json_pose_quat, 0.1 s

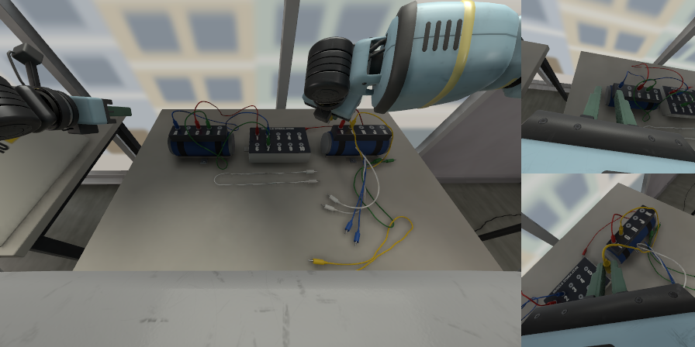R 592 -194 1019, 53 -41 -74, -61 -79 0, 12. L 563 350 1046, 81 -8 -58, -9 -100 0, 25. Base. Head 0 54. Camera 186 0 1304, 59 0 -81, 0 -100 0
{"right": {"position": [0.592, -0.194, 1.019], "rotation": [0.115, 0.882, -0.302, 0.343], "gripper": 0.012}, "left": {"position": [0.563, 0.350, 1.046], "rotation": [0.023, 0.888, -0.040, 0.457], "gripper": 0.025}, "base": [0.000, 0.000, 0.000], "head": [-0.001, 0.944]}

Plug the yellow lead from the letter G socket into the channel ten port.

{"right": {"position": [0.613, -0.170, 0.996], "rotation": [0.078, 0.890, -0.171, 0.416], "gripper": 0.000}, "left": {"position": [0.563, 0.350, 1.045]}}
